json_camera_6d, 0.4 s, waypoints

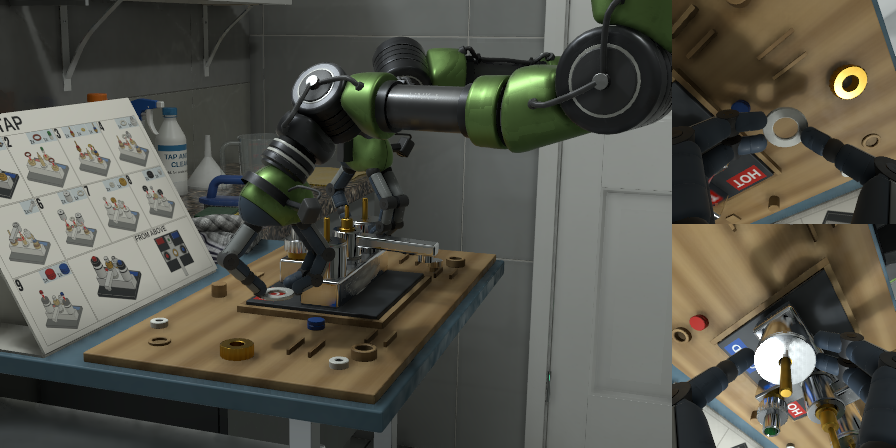R 40 8 1353, 0 98 21, 65 16 -74, 53, tips 0 -35 136, 12 35 138, -12 35 137. L -70 83 1126, -1 98 21, -88 9 -47, 29, tips 0 23 129, 12 -23 131, -12 -22 130. Base. Camera 379, 0 -98 -21
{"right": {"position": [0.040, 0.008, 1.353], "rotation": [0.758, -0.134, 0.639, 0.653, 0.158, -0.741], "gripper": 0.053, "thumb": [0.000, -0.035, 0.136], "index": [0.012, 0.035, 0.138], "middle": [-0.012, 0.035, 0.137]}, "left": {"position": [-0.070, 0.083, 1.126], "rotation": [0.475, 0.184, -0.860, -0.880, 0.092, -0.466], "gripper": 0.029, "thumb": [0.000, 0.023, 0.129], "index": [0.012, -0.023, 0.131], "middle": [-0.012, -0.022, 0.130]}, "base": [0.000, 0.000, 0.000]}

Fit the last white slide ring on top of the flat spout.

{"right": {"position": [0.038, -0.057, 1.375], "rotation": [0.764, -0.132, 0.632, 0.646, 0.159, -0.747], "gripper": 0.052, "thumb": [0.000, -0.036, 0.133], "index": [0.012, 0.036, 0.135], "middle": [-0.012, 0.035, 0.135]}, "left": {"position": [-0.035, -0.013, 1.176], "rotation": [0.356, 0.191, -0.915, -0.935, 0.072, -0.348], "gripper": 0.014, "thumb": [0.000, 0.018, 0.127], "index": [0.012, -0.018, 0.130], "middle": [-0.012, -0.019, 0.129]}, "base": [0.000, 0.000, 0.000]}
